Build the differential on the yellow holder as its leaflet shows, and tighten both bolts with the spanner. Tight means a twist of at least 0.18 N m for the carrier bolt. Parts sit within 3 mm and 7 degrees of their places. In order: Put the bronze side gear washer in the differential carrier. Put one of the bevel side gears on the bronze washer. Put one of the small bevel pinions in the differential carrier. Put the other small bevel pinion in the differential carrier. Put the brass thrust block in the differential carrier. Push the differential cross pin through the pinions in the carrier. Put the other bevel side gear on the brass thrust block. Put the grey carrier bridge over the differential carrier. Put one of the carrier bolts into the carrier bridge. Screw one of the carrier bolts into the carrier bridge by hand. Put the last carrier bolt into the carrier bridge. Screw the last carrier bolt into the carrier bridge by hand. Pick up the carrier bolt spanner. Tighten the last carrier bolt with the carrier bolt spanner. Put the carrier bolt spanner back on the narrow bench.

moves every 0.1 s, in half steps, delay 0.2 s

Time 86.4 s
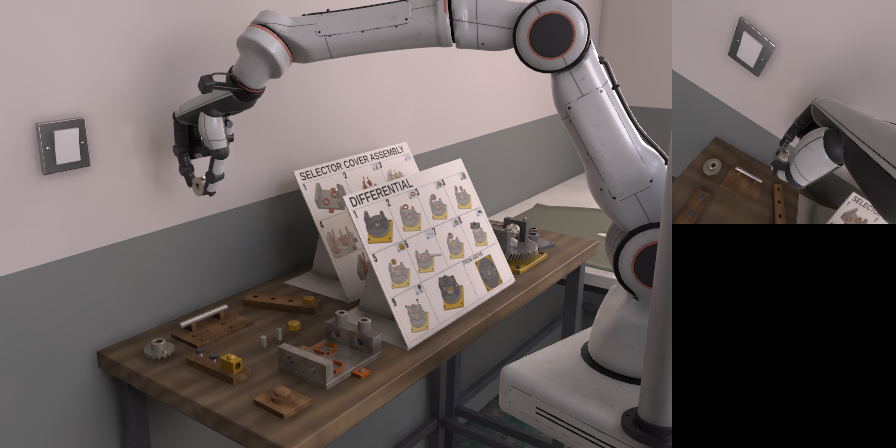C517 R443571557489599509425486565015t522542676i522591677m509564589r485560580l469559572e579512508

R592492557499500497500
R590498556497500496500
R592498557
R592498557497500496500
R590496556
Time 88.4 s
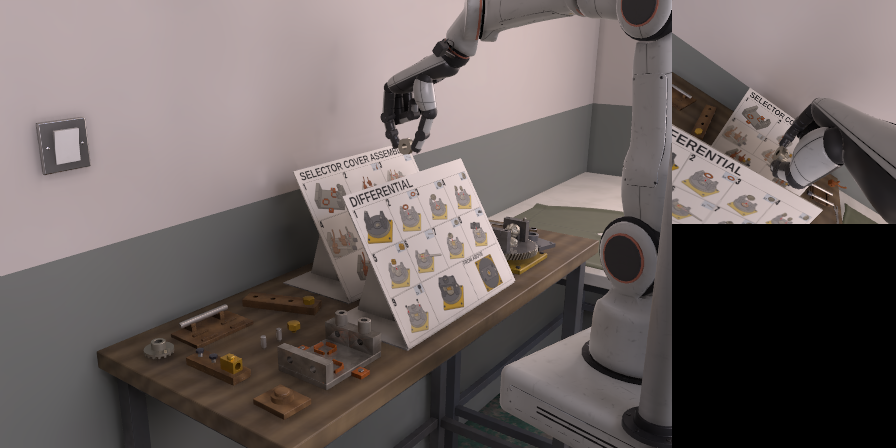C517 R541570620495600504423494564015t522542676i522591677m509564589r485560580l469559572e613503505

R588500557
R590500556497502496500
R590498556
R588498555499500497500
R588498555499500497500
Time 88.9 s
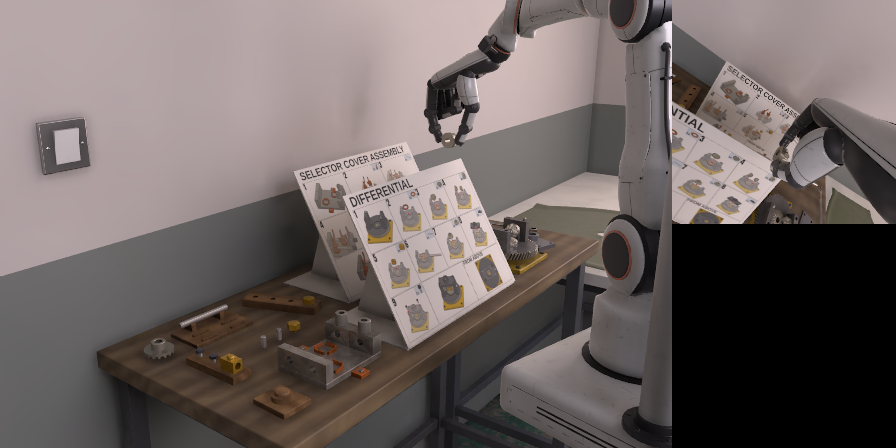C517 R566570636497600502423496564015t522542676i522591677m509564589r485560580l469559572e614505516

R588500555499500497500
R590500556499500497500
R590504556499500497500
R588514555499500497500
R576536548499500497500
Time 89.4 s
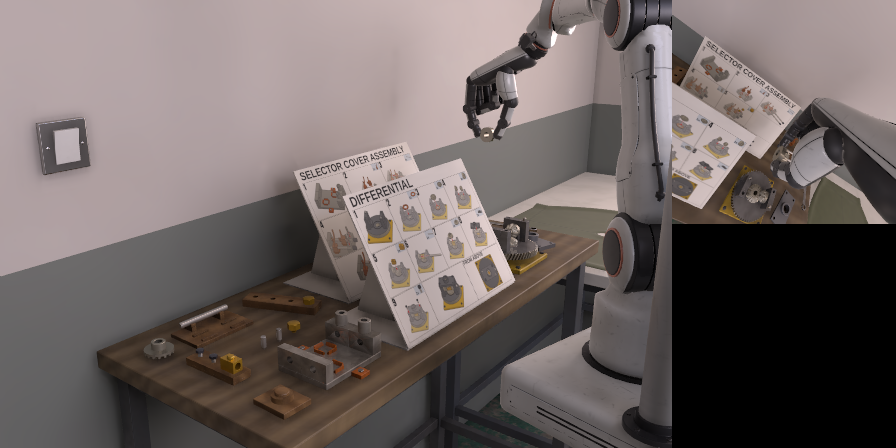C517 R590570652498600501423498564015t522542676i522591677m509564589r485560580l469559572e618509531

R563560539
R539582521
R519598508
R503602499
R497600496
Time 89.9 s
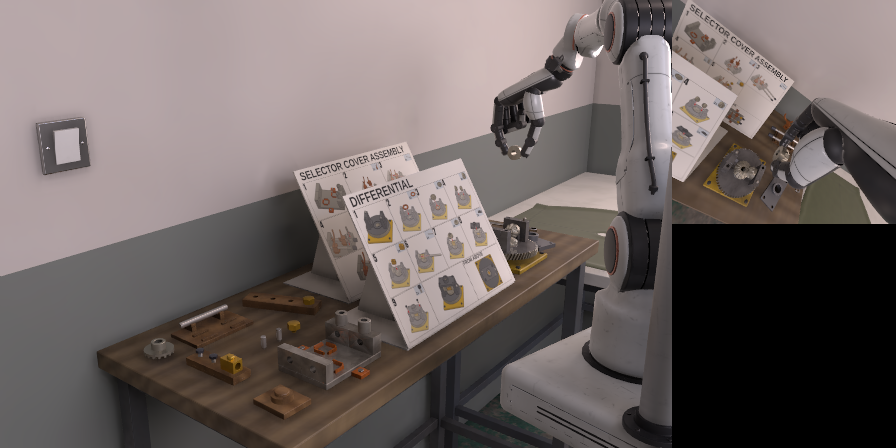C517 R605592661499600499423499563015t522542676i522591677m509564589r485560580l469559572e622515543

R497598494
R497590494501500498500
R497552496
R497516496
hold
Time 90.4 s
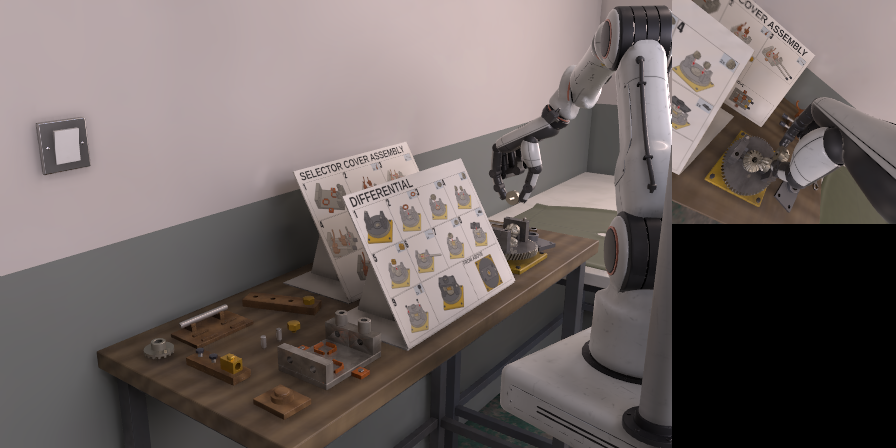C517 R605613661500600499423500563015t522542676i522591677m509564589r485560580l469559572e622517547

hold
hold
Rt502514497i501488497
R497498496
R497498494
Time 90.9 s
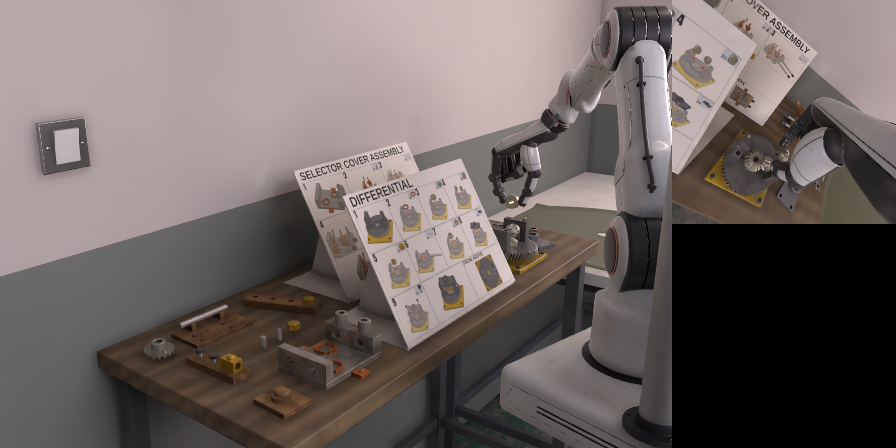C517 R605613661500600500423500563015t522542676i522591677m509564589r485560580l469559572e622517546

hold
hold
hold
R501510498
R501522498
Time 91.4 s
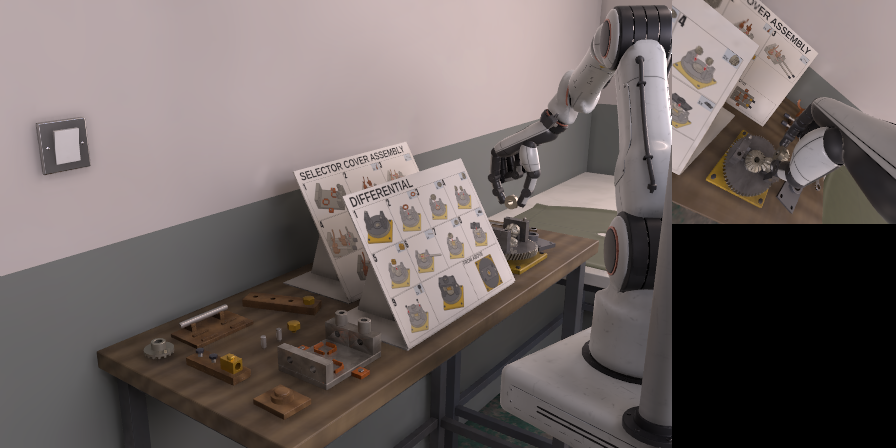C517 R604613660500600500423500563014t522542676i521592678m509564589r485560580l469559572e622517546

R501516498
hold
hold
hold
hold
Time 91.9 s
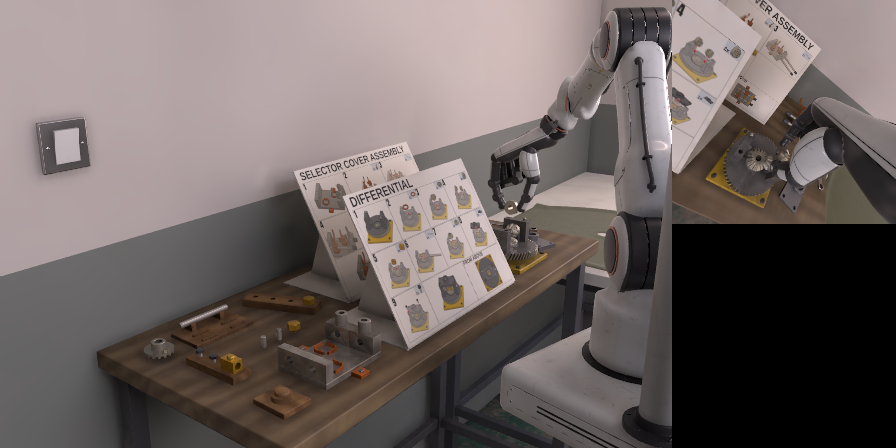C517 R604616661500600500423500563014t522542676i521592678m509564589r485560580l469559572e622518547

R490500485
R480502471503500499500
R468504458
R466508454502500501500
R475528466
R488548484
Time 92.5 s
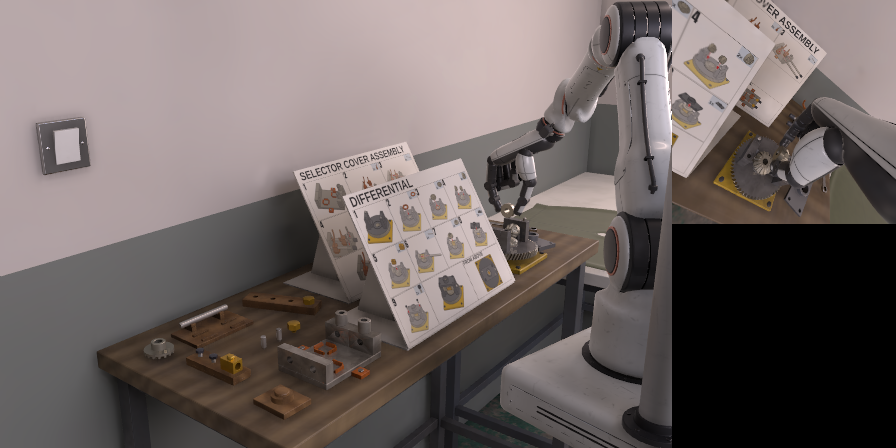C517 R599617654500600501423499564014t522542676i521592678m509564589r485560580l469559572e620514541

R496550495500500500500
R499538497
R500520496
R502510496
R499504497
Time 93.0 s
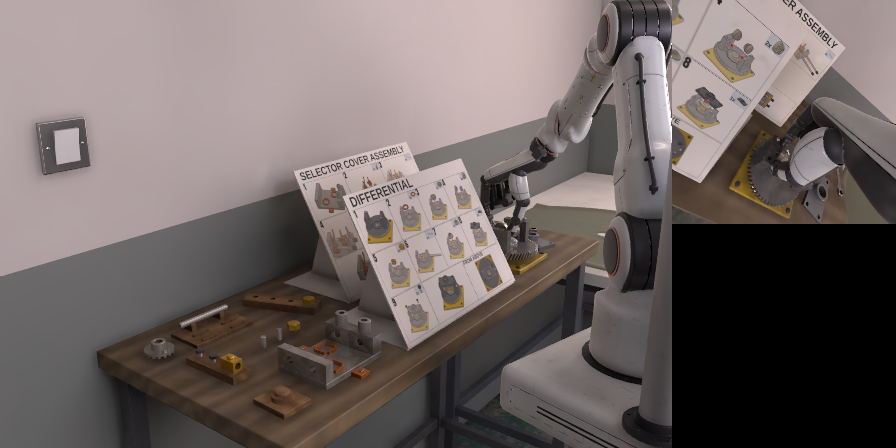C517 R597628651500600501423499564014t522542676i521592678m509564589r485560580l469559572e620515543

hold
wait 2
R499498497
R501502498
R501506498
R501506498
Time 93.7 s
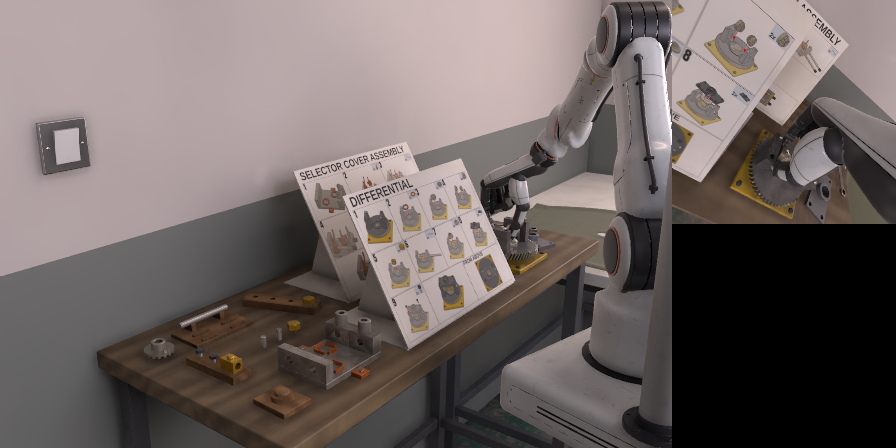C517 R597630651500600501423499564014t522542676i521592678m509564589r485560580l469559572e620515544

R499504497
R499504497499500502500
R501504498
R501498498500500500500
hold
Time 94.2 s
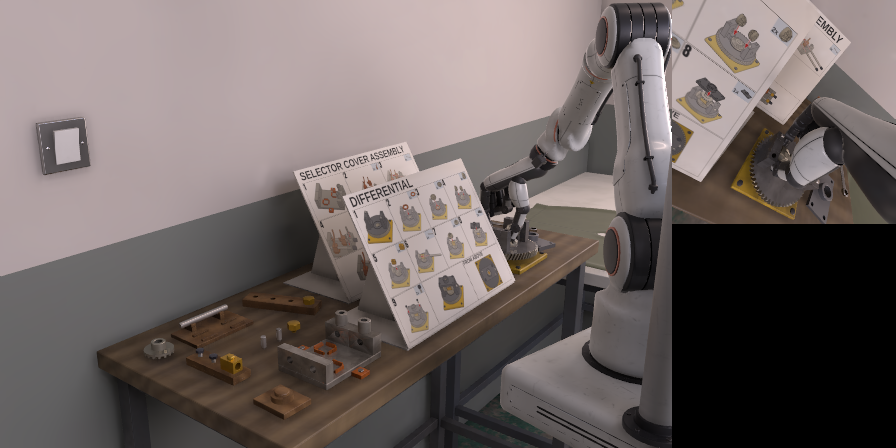C517 R597631652499600501423499563014t522542676i521592678m509564589r485560580l469559572e620516545

R499498497
hold
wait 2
Rt501510498i502490498
Rt500504499i500497499
Rt500499500i500501500
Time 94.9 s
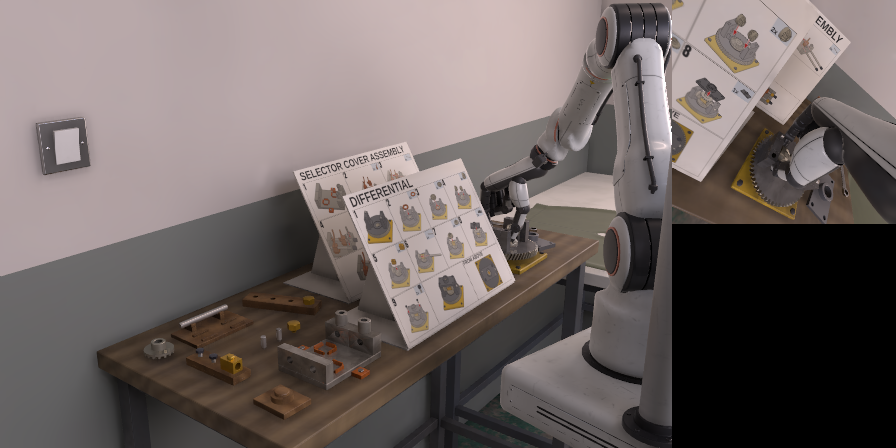C517 R597631652499600501423499563015t522542676i521592678m509564589r485560580l469559572e620516545

Rt500499500i500501500
Rt500498500i500501500
Rt501498500i500502500
Rt501497500i500502500
Ri500502500
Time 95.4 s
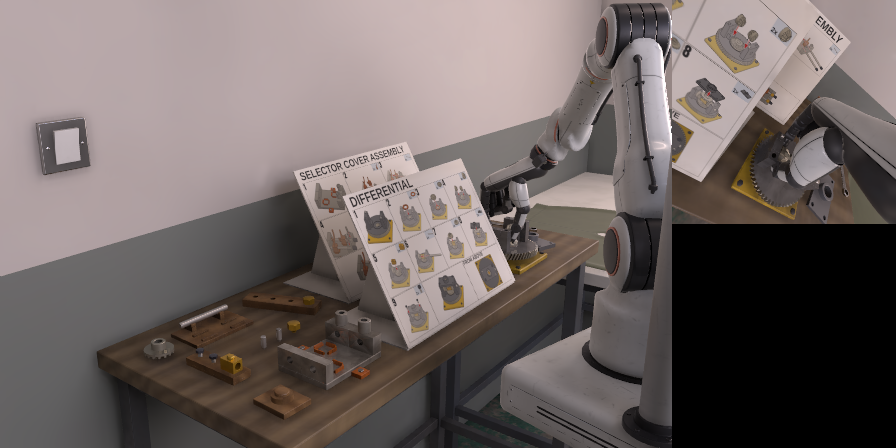C517 R597631651499600501423499563018t521540676i521594678m509564589r485560580l469559572e620516545

hold
Ri500499500
Rr501500500l499500500
Rt501499500
hold
R501498498t500502500i500498500m499498516r500497514l502496512
R505498503
R510498510t500506499i501494499m500499509r499499507l502499506
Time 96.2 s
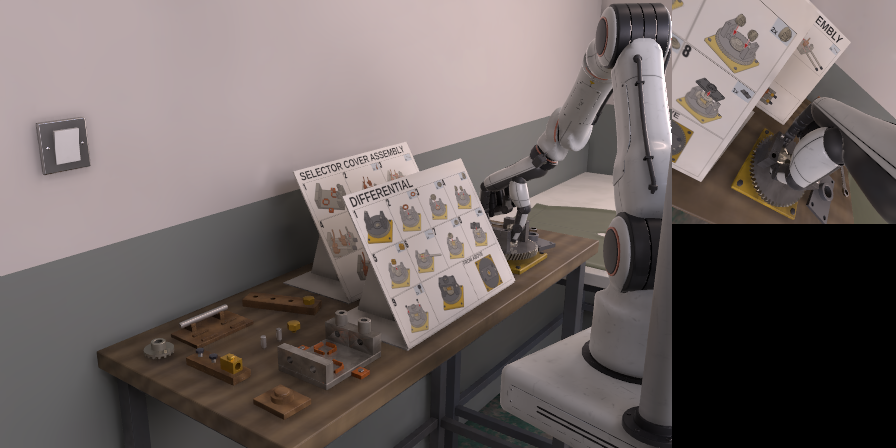C517 R597631652499600501423499563020t522538676i521595678m509563593r487559583l468557575e620516545

R518496517502502501500t500509498i501490498m500500496r499500496l501501497
R521498520t500510498i501490498m500500495r500500496l501501496
R516498516t499500501i499500501m500500504r500500504l500499503
R510498510t500502502i500498502l500499505
R505498503t500502502i500497502r500500504
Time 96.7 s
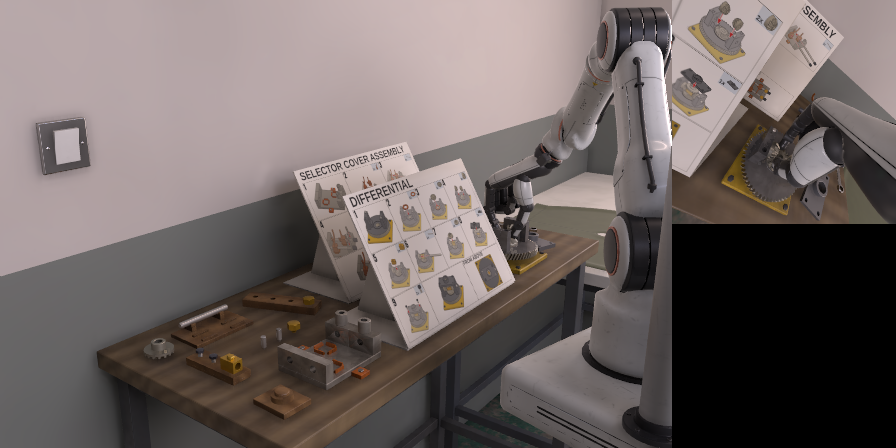C517 R601631656499600501423498564005t522547675i523586677m509561600r486557590l470556581e622518548

Rt501504499i501495499m500501500r500500499l501501500
Rt500501500i500498500m500500501r500500501l501500500
Ri500499500m500500501r500500501
Rt500505499i500494499m500500499r500500499l500500499
Rt500501500i500498500m499500500r499500500l500500501
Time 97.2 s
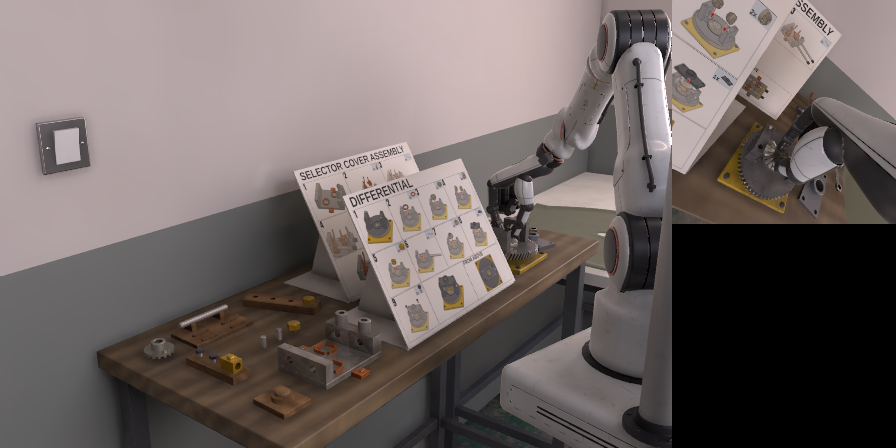C517 R601631657499600502423498564002t522549676i523583678m509562606r486557594l470555584e622518549

Rt500501500i500499500r500500501l500500501
Rt500505499i501495499m500500498r500500499l500500499
R498500495t500499500i500501500m501500500r501500500l501500500
R495500493t500504499i500496499m500500499r500500499l501500499
R493498492t499499501i499503501m500500502r500500501l500500501
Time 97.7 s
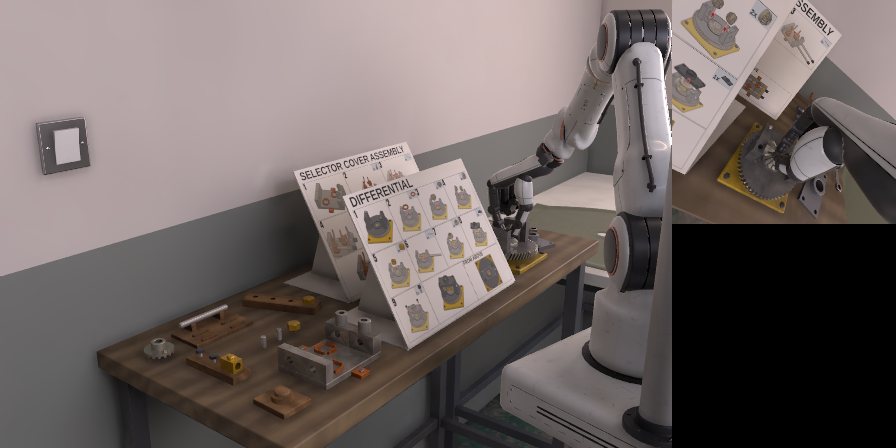C517 R601631657499600502423498564000t522554676i523577677m509562604r486557593l470555584e622518548

R495496493t500501500i500498500m500500501l500501500
R497498494t501506498i501494498m500500497r500501497l500501497
Rt500499500i500502500m500500501r499500500l501500500
Ri499505501m500500501r500500501l500499501
Rt500496502
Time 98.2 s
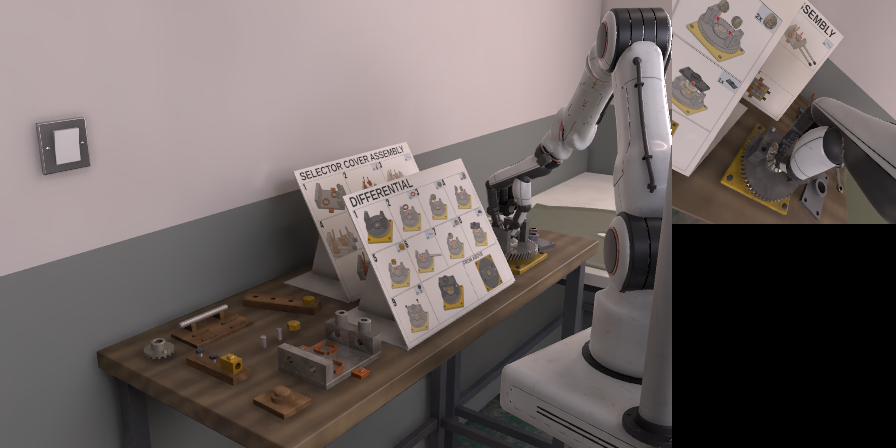C517 R600631656499600502423498564000t522556675i523576677m509562604r486558592l470556583e621518548

R504498502t500498501i500502501
R510498507t500500501
R512498511t500501500
R510498510
R508498507
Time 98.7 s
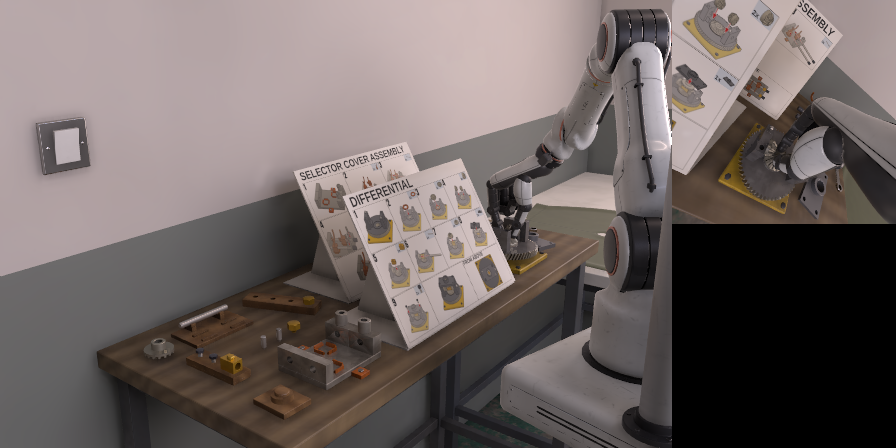C517 R602631657499600501423498564000t521552677i523581679m509562605r486557594l469555584e622519549

hold
hold
hold
R495498493
R492498489
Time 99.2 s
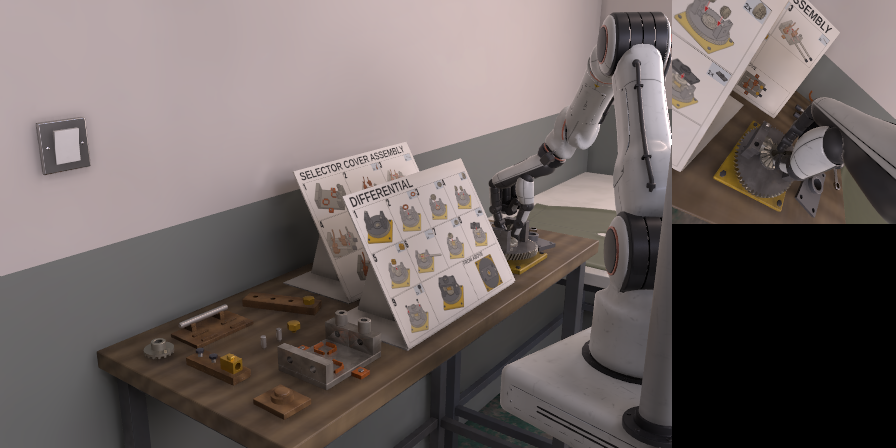C517 R603631658499600501423498564000t521553677i523581679m509562605r486557594l469555584e622519550

R493496492
hold
hold
hold
R500486496t500495500i499505500
R500468496500498500500t500493500i499506500
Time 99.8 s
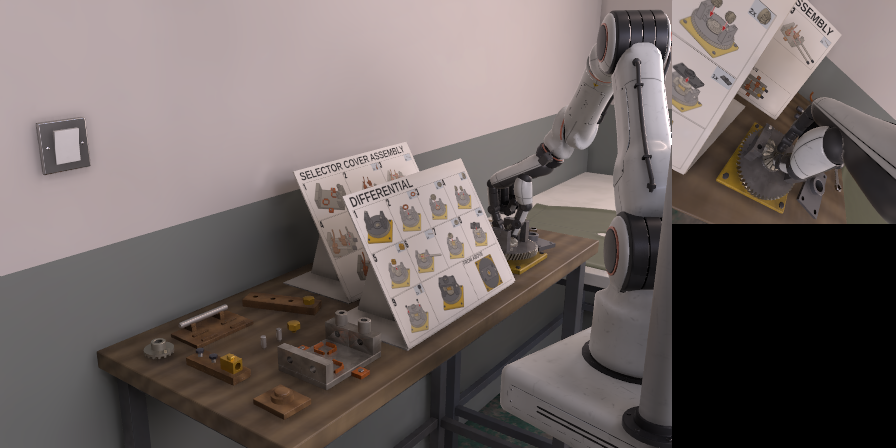C517 R602631657499600502423498564000t521553677i523581679m509562605r486557594l469555584e622519549

R499442497
R494424503
R472424521
R453440536498500499500
R454464534
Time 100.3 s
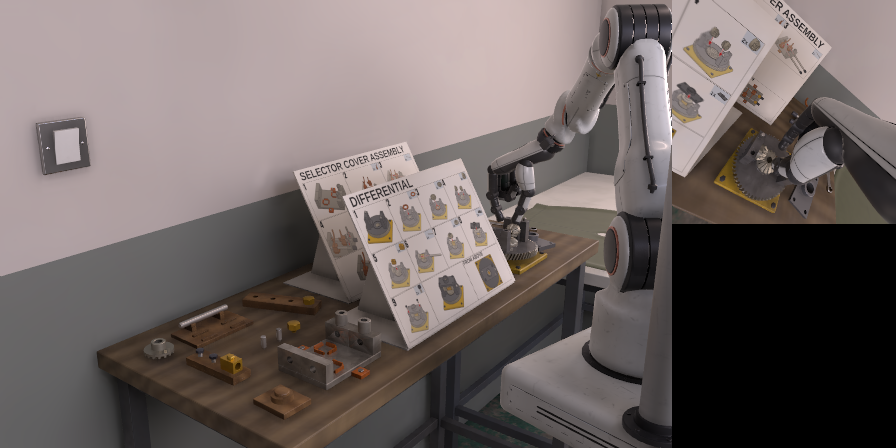C517 R600618658499600502423498563006t521546677i522586679m509562605r486557594l469555584e621516545

R469482524
R485490510
R497496501
hold
hold
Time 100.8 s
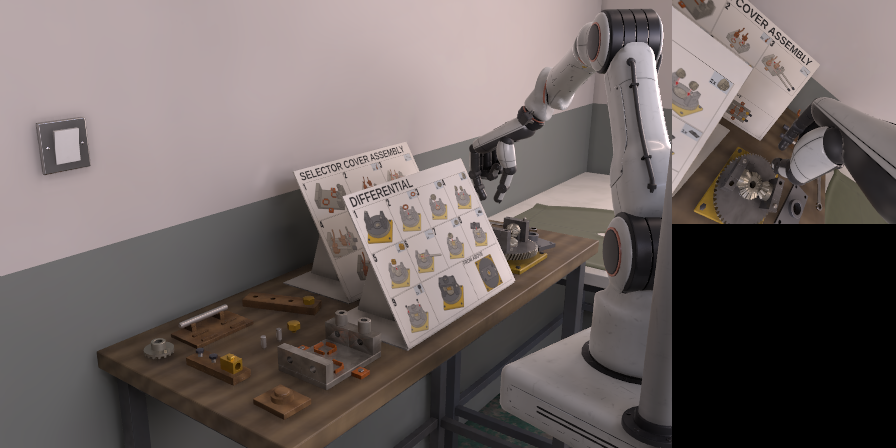C517 R592611665499600501423499563007t521546677i522586679m509562605r486557594l469555584e618518548

Ri500502500
Rt500493502i500510502m499500506
Rt499475503i499530503m498507531
Rt500458502i506546501m497539561
Rt501454498i510546497m499571560
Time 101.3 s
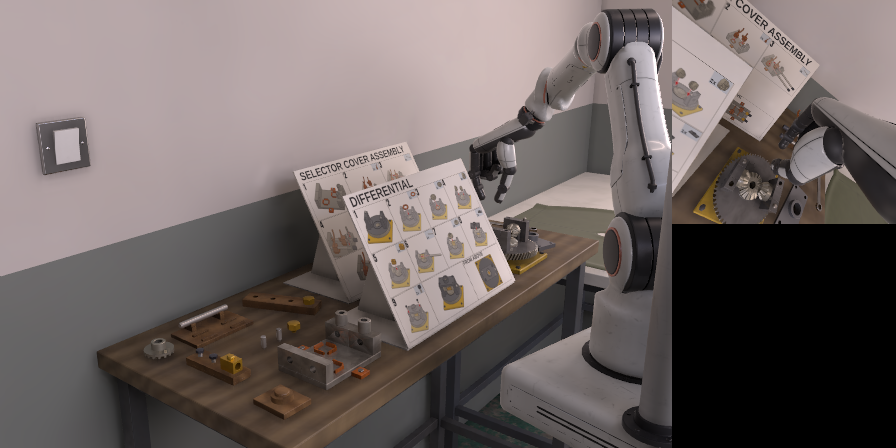C517 R592611665499600501423499563023t521536679i522600681m508562618r486557594l469555584e618518548

Rt501464495i509530495m502569534
Rt500480496i506514497m503546509
Rm502521501
Rm500509500
hold
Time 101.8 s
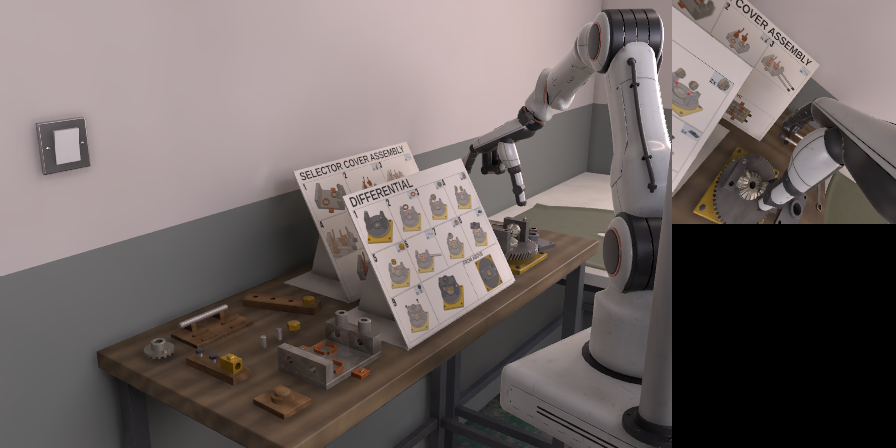C517 R592611665499600501423499563136t521485675i533648677m509646679r486557594l469555584e618518548

hold
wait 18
R501474498t500507502i500495501m500498500
R501446498t500513501i500489501m500492499
R499416497t500515501i500487501m500489500
R500400496t500511500i500489500m500488500
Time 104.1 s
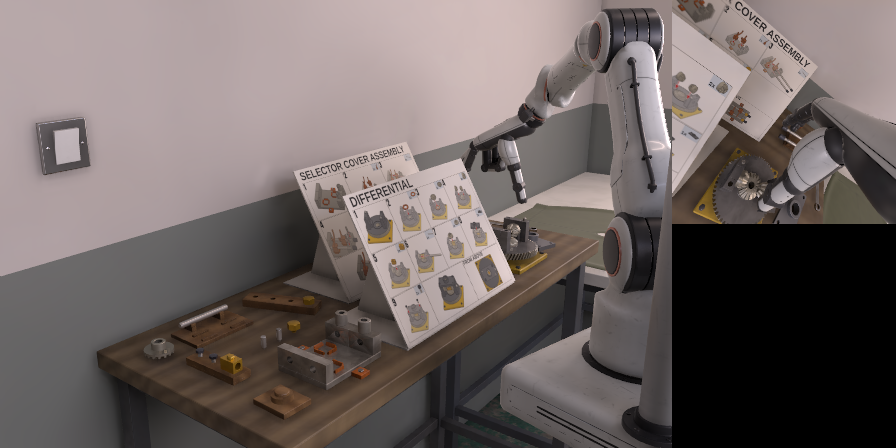C517 R592606665499600501423498563131t521492677i534642678m509645678r486557594l469555584e618517547

R499392497t500510500i500489500m500488500
R496390495t500512500i500490500m500488500
R482400483500502500500t500511500i500489500m500488500
R464412469504506500500t500510500i500490500m500488500
R440438451506514501500t500509500i500489500m500488500
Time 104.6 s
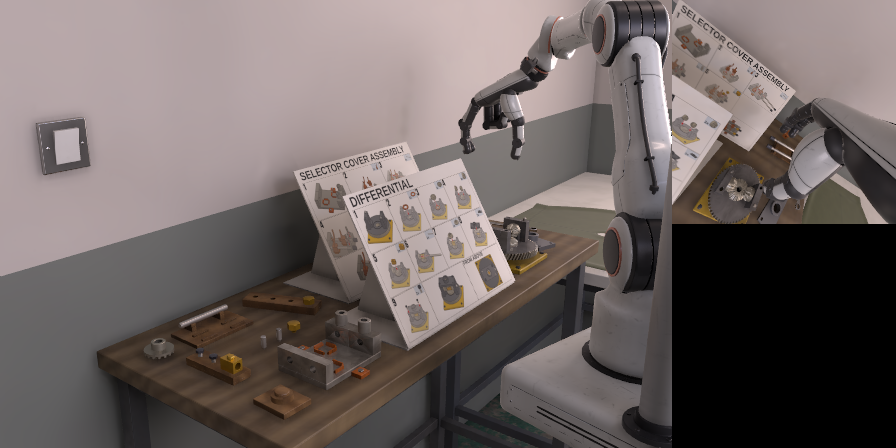C517 R590578663499600502423498564091t521511677i534623678m509625678r486557594l469555584e618514542

R423468440505520503500t500509500i500489500m500488500
R417488434504522505500t500509500i500488500m500488500
R416494433506524506500t500509500i500488500m500488500
R416498432506526506500t500509500i500487500m500488500
R416498432506526506500t500510500i500489500m500488500
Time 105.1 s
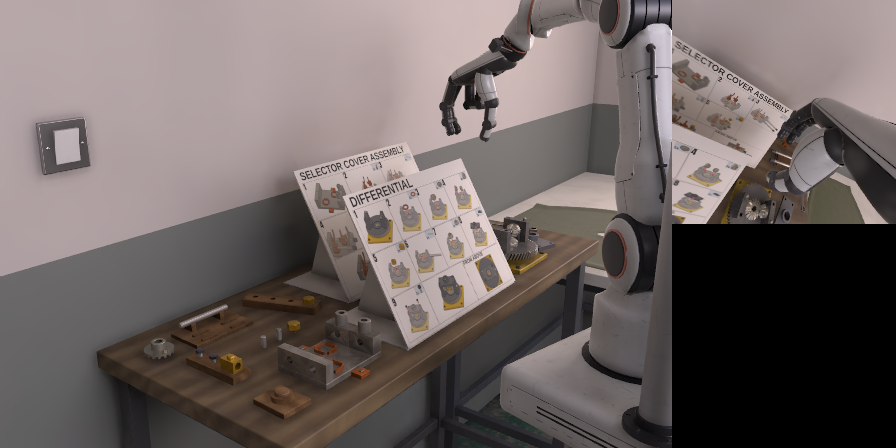C517 R570570648497600507437492577058t521525677i534604678m509605678r486557594l469555584e613505520

R417498434506524506500t500510500m500495500
R419498435504522505500t500505500i500498500
R423498433502522505500t500503499i500497499m500497499r500500499l501500499
R422498430501524507500t500501500i500499500m500498500r499500500l501500500
R423498428498522508500t500503500i500498500m500499500
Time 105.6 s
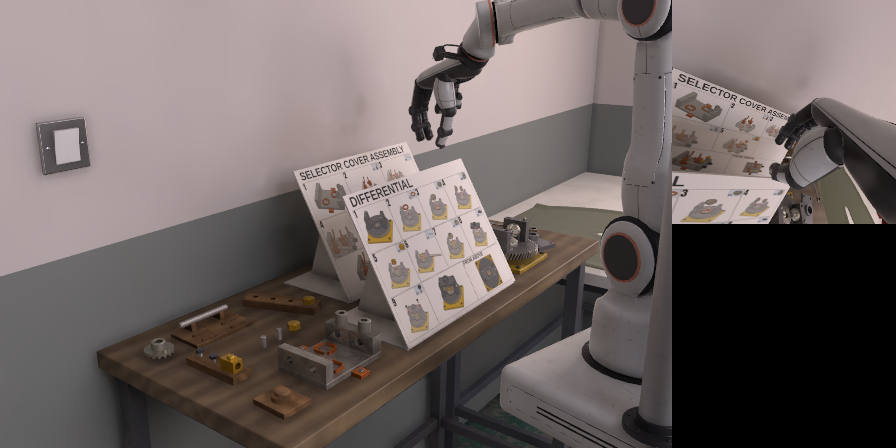C517 R547570630494599513457486589036t521537677i534593678m509595678r486557593l470555584e615503502

R422500426496522507500t501508498i500497499m500498499r500500498l500501498
R424500427496522507500t500501500i500501500m501500500r500500501l500500501
R425500429498522508500t499500500i500502500m500499500r500500501l500500501
R426498428496522507500t499498501
R427500426494522506500
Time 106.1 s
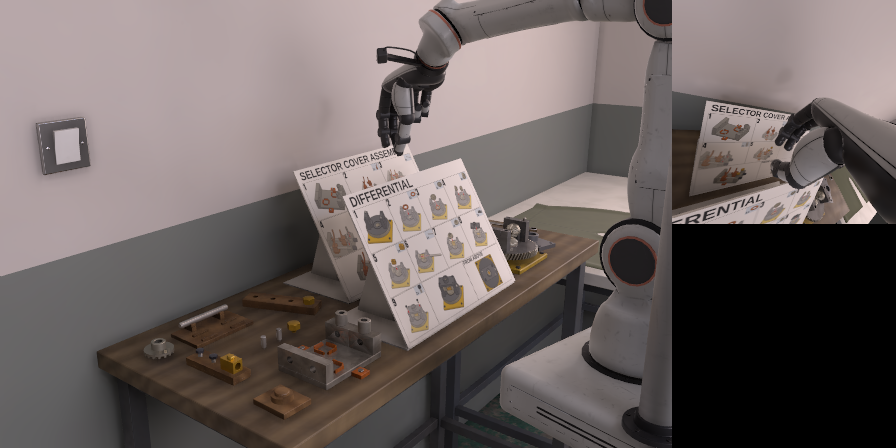C517 R526570610490599514479484596030t522541676i534592678m509593678r486557594l469555585e617503498

R427500424495522504500
R432500424494520503500
R433500418492522502500
R438502418490522501500
R437502415490522501500
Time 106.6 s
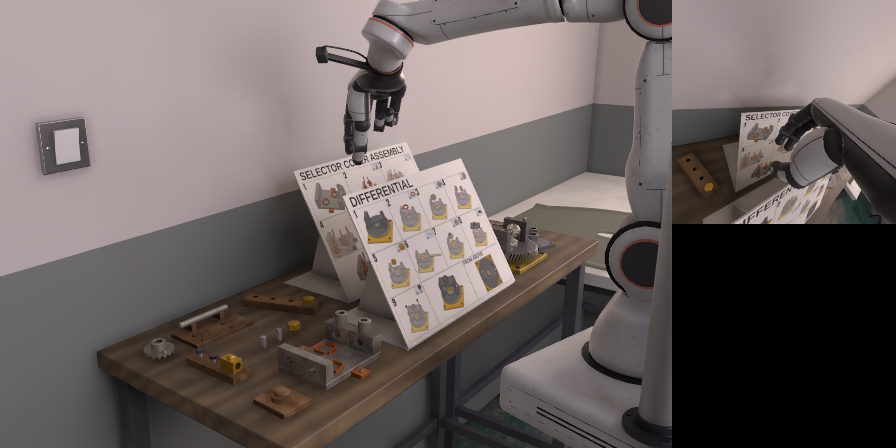C517 R506569589488598513501487599031t521540677i534593678m509592678r486557594l469555585e610503501

R438502418490520501500
R437502415490520501500
R440502417488522500500
R443502412488524500500
R449502410489524499500
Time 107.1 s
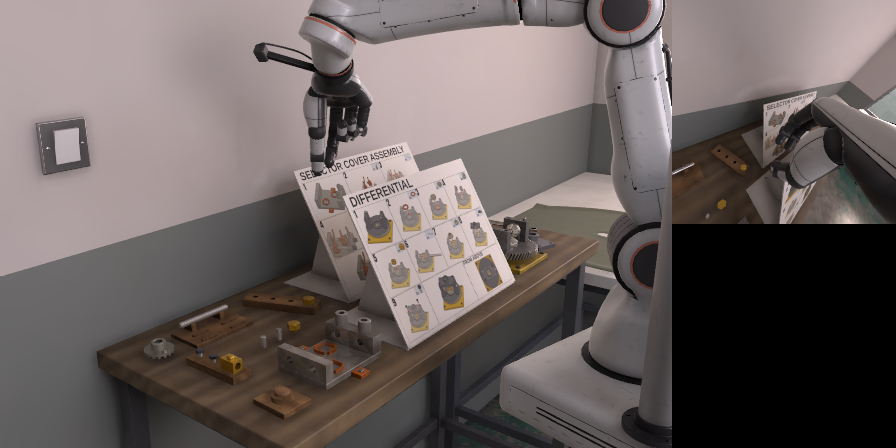C517 R487569563489599509524494597031t521540677i534593678m509592678r486557594l469555585e594506503

R457502408491524495500
R461502404489524494500
R462502402489526494500
R465502406490526493500
R467508409490524493500
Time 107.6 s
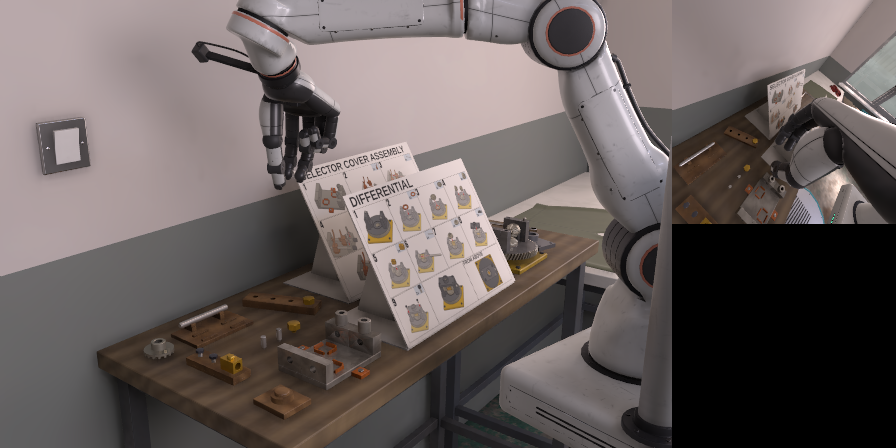C517 R476569539493600506545498589031t521540677i534593678m509592678r486557594l469555585e574514500

R472512418492520493500
R477528426491516495500
R481556430491514495500
R483582447494510494500
R482596474
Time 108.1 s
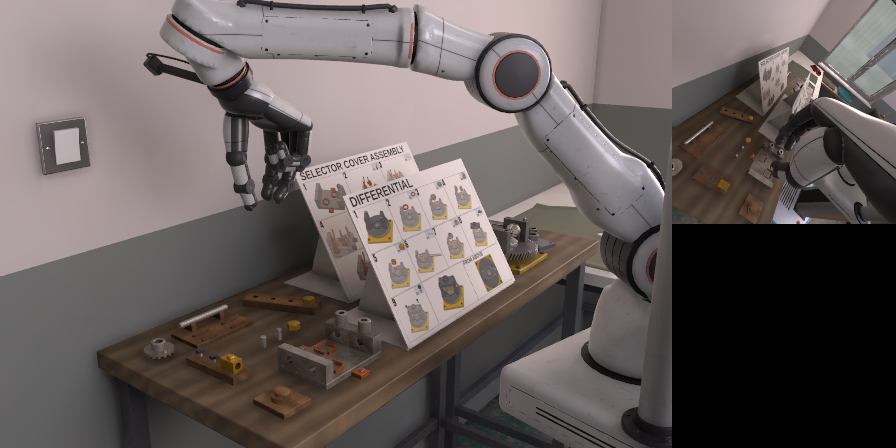C517 R469576517499600502561499579031t521540677i534593678m509592678r486557594l469555585e556527494

R482602495
R482604504
R481606506497500501500
R479604505
R484584505
